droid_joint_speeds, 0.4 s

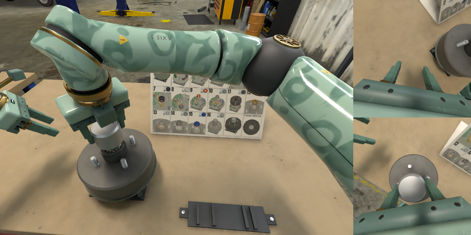R joints 108 1 -82 90 -132 112 23, 476 89 1019, 22 11 -97, 48 -88 1, 64. L joints 87 56 -69 89 -108 86 -57, 593 274 956, 25 -44 -86, -88 -47 -1, 56. Torso joints 257. Base. Head -12 42. Camera 183 -17 1298, 73 -15 -67, -21 -98 0

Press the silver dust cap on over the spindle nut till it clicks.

[-0.15, 0.00, -0.02, 0.04, -0.14, -0.02, 0.03, 0.52, 0.00, 0.00, 0.00, 0.00, 0.00, 0.00, 0.00, 0.49, -0.001, 0.000, 0.000, 0.000, 0.00, 0.00]
